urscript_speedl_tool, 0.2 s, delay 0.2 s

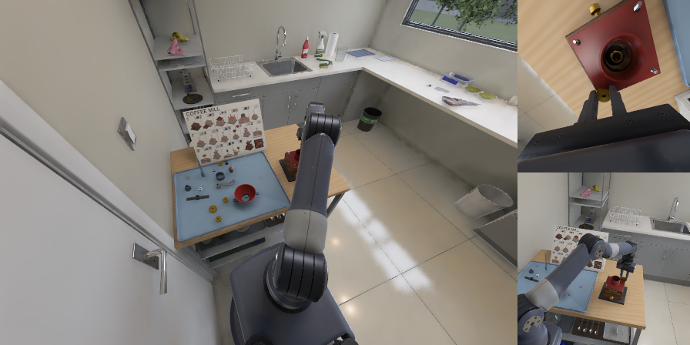R 253 639 713, 0 100 -1, -100 0 -9, 23. Base. Camera 748, 0 76 64, 100 0 0

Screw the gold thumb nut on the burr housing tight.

speedl(in_tool([-0.001, 0.004, -0.003, 0.01, 0.01, -2.08]), a=5)
rq_move(166)
set_base([0.000, 0.000, 0.00])
